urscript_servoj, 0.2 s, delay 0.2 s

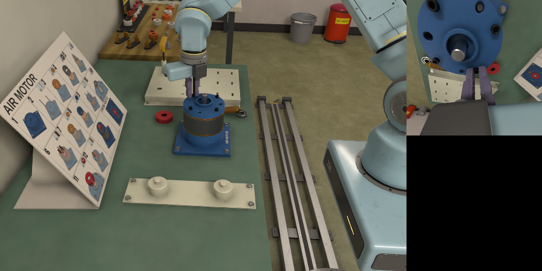R joints 55 46 43 102 -56 57 -127, 523 -227 111, 0 0 -100, 86 50 0, 8. Torso joints 585. Base. Camera 463 624 574, 3 -81 -58, -100 -5 2
servoj([0.9598, 0.8070, 0.7589, 1.7873, -0.9854, 0.9942, -2.2178])
rq_move(226)
set_torso([0.585])
set_base([0.000, 0.000, 0.0000])

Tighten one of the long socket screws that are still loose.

servoj([0.8492, 0.7429, 0.5850, 1.7974, -0.7948, 0.9005, -1.4292])
rq_move(255)
set_base([0.000, 0.000, 0.0002])
